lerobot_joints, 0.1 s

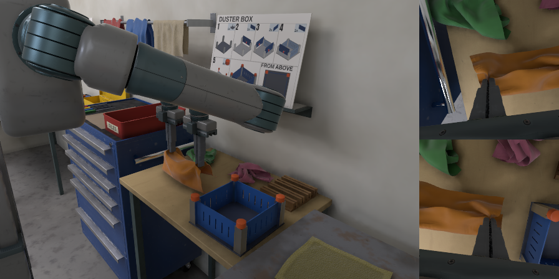R joints 69 18 -91 105 68 -88 80, 511 -8 959, 0 0 -100, 12 -99 0, 2. L joints 74 39 -99 118 -110 79 -91, 490 166 959, 0 0 -100, 13 -99 0, 2. Torso joints 878. Base. Camera -32 -847 1428, 54 77 -36, 82 -57 1
{"right_j1.pos": 68.9, "right_j2.pos": 18.2, "right_j3.pos": -90.7, "right_j4.pos": 105.0, "right_j5.pos": 68.4, "right_j6.pos": -88.5, "right_j7.pos": 80.2, "right_grip.pos": 2, "left_j1.pos": 74.2, "left_j2.pos": 39.4, "left_j3.pos": -98.8, "left_j4.pos": 118.3, "left_j5.pos": -110.3, "left_j6.pos": 79.5, "left_j7.pos": -91.0, "left_grip.pos": 2, "t1.pos": 877.6, "forward.pos": 0.0, "left.pos": 0.0, "turn_left.pos": 0.0}

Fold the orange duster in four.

{"right_j1.pos": 67.8, "right_j2.pos": 18.7, "right_j3.pos": -92.3, "right_j4.pos": 107.2, "right_j5.pos": 66.9, "right_j6.pos": -87.5, "right_j7.pos": 82.4, "right_grip.pos": 1, "left_j1.pos": 72.3, "left_j2.pos": 39.5, "left_j3.pos": -99.8, "left_j4.pos": 120.0, "left_j5.pos": -112.9, "left_j6.pos": 79.1, "left_j7.pos": -88.8, "left_grip.pos": 1, "t1.pos": 877.6, "forward.pos": -0.2, "left.pos": 0.1, "turn_left.pos": 0.0}
